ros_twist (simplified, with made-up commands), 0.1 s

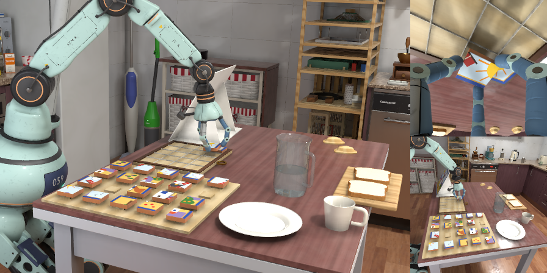R 501 195 49, 16 6 -98, 19 98 10, 52, tips 0 -33 146, 30 17 146, -31 17 146. Base. Camera 852 -1445 527, -22 94 -26, 97 23 4

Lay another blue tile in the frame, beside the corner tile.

twist: {linear: {x: -0.001, y: 0.002, z: -0.037}, angular: {x: 0.00, y: 0.02, z: -0.08}}
gripper: {position: 0.037}
thumb: {thumb_x: 0.000, thumb_y: 0.000, thumb_z: 0.000}
index: {index_x: 0.000, index_y: 0.000, index_z: 0.000}
middle: {middle_x: 0.000, middle_y: 0.000, middle_z: 0.000}
cmd_vel: {linear: {x: 0.000, y: 0.000}, angular: {z: 0.00}}
